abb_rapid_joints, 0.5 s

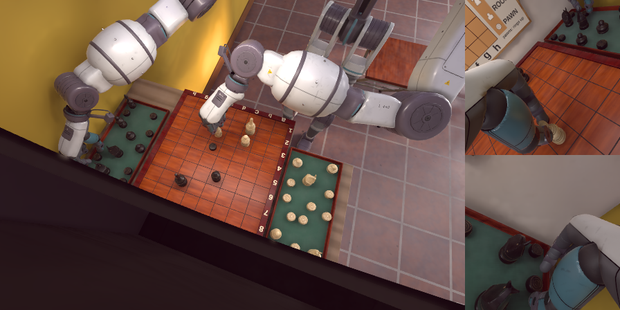R joints 62 31 -25 37 40 -47 -10, 906 -556 39, 0 -10 -100, 100 -5 1, 20, tips 21 30 153, 23 86 154, 8 54 93. L joints 59 9 -74 97 17 -85 64, 606 -221 103, 0 0 -100, -98 22 0, 0, tips 21 -44 154, 24 -72 155, 9 -55 84. Torso joints 554. Base. Camera 890 30 754, -31 -21 -93, -53 85 -1
T_ROB_R: MoveAbsJ [61.5,30.9,-25.4,36.9,39.7,-47.0,-10.5], vmax, fine, tool0;
T_ROB_R: g_MoveTo 20.2;
T_ROB_R: Set_thumb [21.1,29.6,152.9];
T_ROB_R: Set_index [22.7,85.9,154.5];
T_ROB_R: Set_middle [8.5,54.4,92.6];
T_ROB_L: MoveAbsJ [59.5,8.5,-73.9,97.4,16.7,-85.5,63.8], vmax, fine, tool0;
T_ROB_L: g_MoveTo 0.0;
T_ROB_L: Set_thumb [21.2,-44.4,153.7];
T_ROB_L: Set_index [24.0,-72.4,155.2];
T_ROB_L: Set_middle [8.7,-54.6,83.5];
Set_torso [553.6];
Set_base [0.0,0.0,0.0];

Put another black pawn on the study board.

T_ROB_R: MoveAbsJ [62.0,29.9,-25.3,33.8,40.0,-44.9,-12.0], vmax, fine, tool0;
T_ROB_R: g_MoveTo 19.1;
T_ROB_R: Set_thumb [21.5,31.8,152.8];
T_ROB_R: Set_index [22.6,84.3,154.4];
T_ROB_R: Set_middle [8.9,54.3,92.0];
T_ROB_L: MoveAbsJ [59.1,8.5,-74.1,97.0,16.4,-84.9,63.8], vmax, fine, tool0;
T_ROB_L: Set_thumb [22.2,-50.9,152.1];
T_ROB_L: Set_index [24.9,-66.0,153.4];
T_ROB_L: Set_middle [8.6,-54.5,83.4];
Set_base [-0.1,-0.1,0.0];
